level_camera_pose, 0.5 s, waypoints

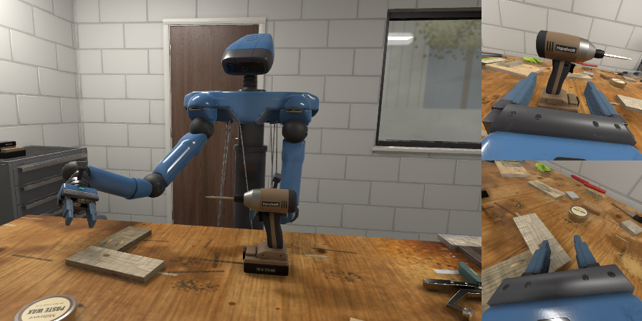R -419 294 769, 47 40 -79, -72 -34 -60, 47. L 89 280 805, -13 -8 -99, -99 3 12, 94. Camera 1260, 0 16 99, 100 -2 0
R395573442547540421428466440047 L522570451487492401401503512094

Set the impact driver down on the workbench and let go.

done
